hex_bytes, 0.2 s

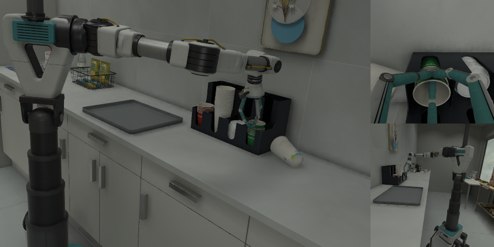R 324 466 1467, 11 98 19, -26 -15 95, 2, tips 0 -7 199, 5 3 199, -7 4 199. Base. Camera 1486, 2 31 95, 100 -8 0

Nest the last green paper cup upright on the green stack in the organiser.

806802805800800800F888007F17FF8138118047EC814804800800800
